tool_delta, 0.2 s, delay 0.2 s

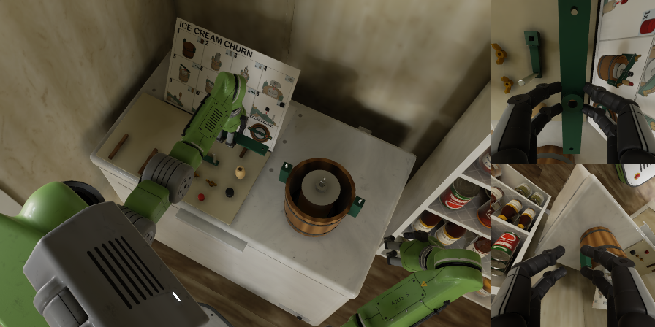R 373 1093 305, -9 89 44, -98 0 -20, 22, tips 18 -19 147, 18 19 147, -18 19 147, -18 -19 147. L -41 1280 710, 0 100 0, 47 0 88, 27, tips 19 21 145, 18 -22 145, -18 -22 145, -18 21 145. Base. Camera 1370, 0 90 43, 100 0 0

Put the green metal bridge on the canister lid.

R501500500500500500499t500500500i500500500m500500500r500500500 L436497419500500500485t500470484i500543475m500543475r500458475 B500500500
